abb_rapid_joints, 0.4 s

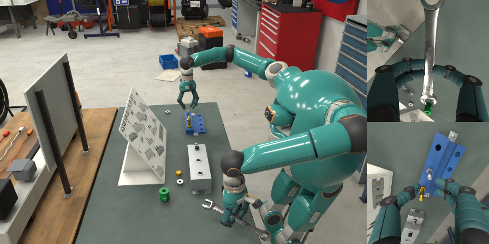R joints 69 87 -51 101 -83 92 18, 439 -396 120, 1 2 -100, -97 -23 -1, 28, tips 0 -23 146, 12 22 147, -12 22 147. L joints 117 79 -120 89 -58 73 56, 461 375 103, -11 -9 -99, 79 59 -14, 12, tips 0 17 130, 12 -13 131, -12 -12 131. Torso joints 478. Base. Camera 732 1007 830, -16 -86 -49, -98 20 -4
T_ROB_R: MoveAbsJ [68.6,87.2,-51.4,100.9,-82.7,91.7,17.8], vmax, fine, tool0;
T_ROB_R: g_MoveTo 28.2;
T_ROB_R: Set_thumb [0.0,-23.2,145.5];
T_ROB_R: Set_index [11.5,22.2,146.6];
T_ROB_R: Set_middle [-11.5,22.0,146.6];
T_ROB_L: MoveAbsJ [116.6,79.5,-120.2,89.5,-57.6,72.6,56.2], vmax, fine, tool0;
T_ROB_L: g_MoveTo 12.4;
T_ROB_L: Set_thumb [0.0,17.0,129.8];
T_ROB_L: Set_index [11.5,-12.6,131.3];
T_ROB_L: Set_middle [-11.5,-12.5,131.1];
Set_torso [477.6];
Set_base [0.0,0.0,0.0];

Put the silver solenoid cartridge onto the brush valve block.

T_ROB_R: MoveAbsJ [68.0,88.1,-51.3,100.2,-82.4,91.5,16.7], vmax, fine, tool0;
T_ROB_R: Set_thumb [0.0,-23.4,145.5];
T_ROB_R: Set_index [11.5,22.3,146.6];
T_ROB_R: Set_middle [-11.5,21.6,146.6];
T_ROB_L: MoveAbsJ [116.7,79.5,-120.2,89.5,-57.6,72.6,56.2], vmax, fine, tool0;
T_ROB_L: g_MoveTo 0.0;
T_ROB_L: Set_thumb [0.0,3.8,121.6];
T_ROB_L: Set_index [11.5,1.2,122.3];
T_ROB_L: Set_middle [-11.5,0.4,123.1];
Set_base [0.0,0.1,0.0];
